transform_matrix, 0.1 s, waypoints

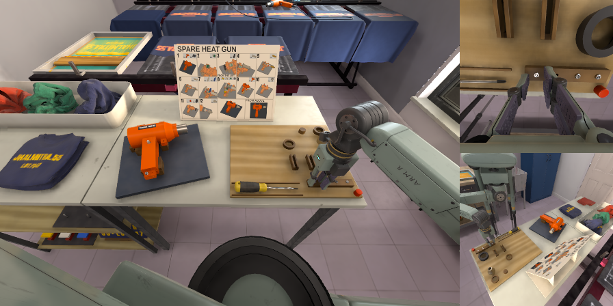R 601 -132 44, 0 0 -100, 37 -93 0, 24. Base. Head 20 50. Camera 228 26 535, 60 22 -77, 34 -94 0
matrix: 0.929 0.369 0.001 0.601 0.369 -0.929 -0.003 -0.132 -0.001 0.003 -1.000 0.044; gripper: 0.024
base: 0.000 0.000 0.000
head: 0.348 0.873

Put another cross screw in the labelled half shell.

matrix: 0.933 0.360 0.001 0.601 0.360 -0.933 -0.003 -0.132 -0.001 0.003 -1.000 0.044; gripper: 0.007
head: 0.360 0.868
